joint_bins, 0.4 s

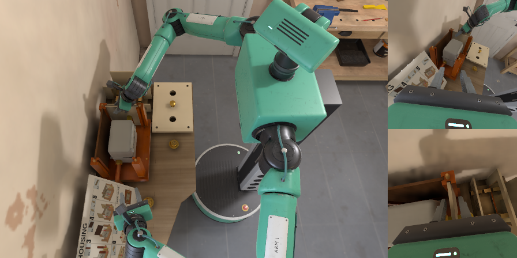R joints 67 36 -86 102 -144 72 74, 667 -136 212, 58 0 -82, -1 -100 0, 30. L joints 83 79 -94 110 -42 44 -69, 546 305 367, 27 -80 -53, -95 -31 0, 40. Torso joints 859. Base. Camera 372 506 1283, -6 -44 -90, -100 3 5

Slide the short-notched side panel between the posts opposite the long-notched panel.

142 150 134 144 148 131 116 70 128 128 128 128 128 128 129 94 128 128 128 128
